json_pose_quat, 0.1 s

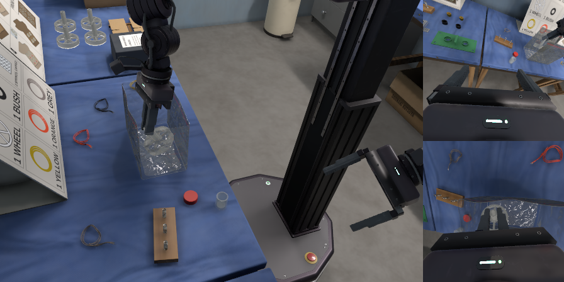R 484 28 123, 23 23 -95, 13 -97 -21, 15. L 175 368 171, 83 -16 -54, -3 -97 23, 110. Base. Camera 613 687 748, -29 -65 -70, -94 34 8
{"right": {"position": [0.484, 0.028, 0.123], "rotation": [0.112, -0.985, -0.050, -0.121], "gripper": 0.015}, "left": {"position": [0.175, 0.368, 0.171], "rotation": [0.111, 0.876, 0.040, 0.467], "gripper": 0.110}, "base": [0.000, 0.000, 0.000]}

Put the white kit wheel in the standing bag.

{"right": {"position": [0.483, 0.027, 0.087], "rotation": [0.113, -0.985, -0.050, -0.123], "gripper": 0.033}, "left": {"position": [0.175, 0.369, 0.171]}}
